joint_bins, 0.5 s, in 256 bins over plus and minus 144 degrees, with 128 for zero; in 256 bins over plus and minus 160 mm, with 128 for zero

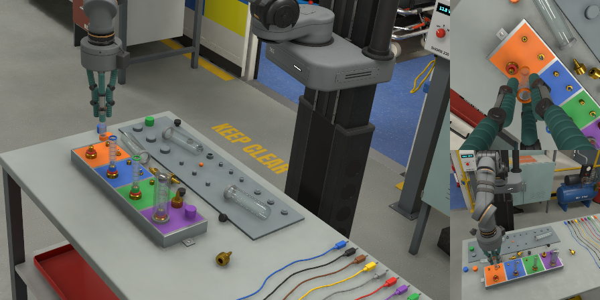R joints -14 19 54 69 -19 68 -122, 672 -6 162, -2 0 -100, -99 -15 2, 19. Torso joints 859. Base. Camera 1232 1496 990, -46 -74 -50, -87 48 9

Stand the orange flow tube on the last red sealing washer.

131 125 133 119 127 132 127 32 128 128 128 128
